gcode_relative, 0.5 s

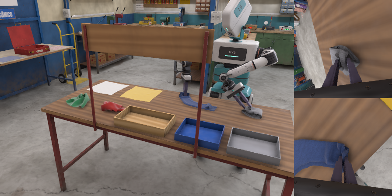R 347 -288 815, 5 3 -100, -81 -58 -6, 6. L 437 197 850, 1 71 -71, -1 -71 -71, 26. Base. Camera 2022 311 1523, -80 -46 -39, -50 87 0

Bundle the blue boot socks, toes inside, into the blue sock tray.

T1 G91 G1 X0.0 Y0.0 Z0.0 A0.0 B0.0 C0.0 S6.0
T2 G91 G1 X-1.2 Y-16.8 Z25.1 A-6.9 B0.4 C-0.6 S39.0
